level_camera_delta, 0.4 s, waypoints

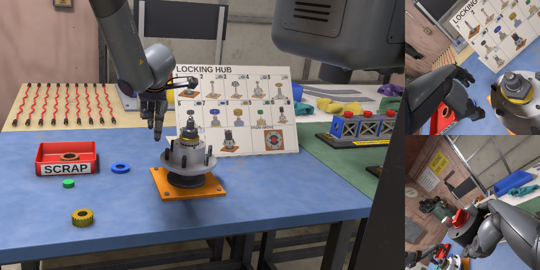R 379 160 1032, -95 26 -15, -16 0 99, 76, tips 9 1 123, 28 93 125, 6 95 125, -17 95 121. L -94 363 954, 0 100 0, 19 0 -98, 67, tips 17 -5 124, 27 -89 125, 6 -88 125, -13 -40 66. Base. Camera 505, 3 36 93, 100 -8 0

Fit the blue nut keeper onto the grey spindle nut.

R500498499500500500485t509543495i499476499m499487499r501493501 L431569516501444500500t500500500i500500500m500500500r500500499 B500500500
